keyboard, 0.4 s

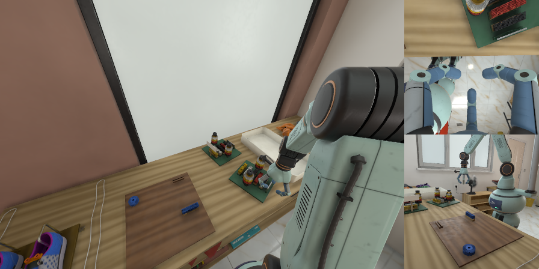R 334 580 377, 0 100 0, 100 0 -8, 43, tips 0 -29 133, 26 14 132, -26 15 133. Base. Camera 780, 0 58 81, 100 0 0

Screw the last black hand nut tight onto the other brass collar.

> d1 s1
